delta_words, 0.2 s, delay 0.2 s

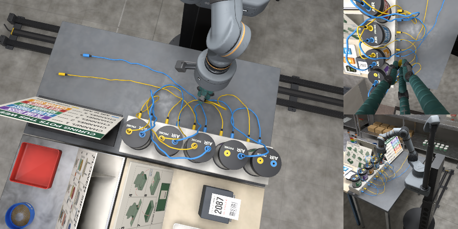R 125 758 216, -3 99 -16, -56 12 82, 15. Base. Camera 1058, 3 98 20, 100 -3 0

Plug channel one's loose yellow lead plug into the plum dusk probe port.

R right 65 up 15 near 71 tipnear 10 cw 6 tipright 11 close 15 B500500500
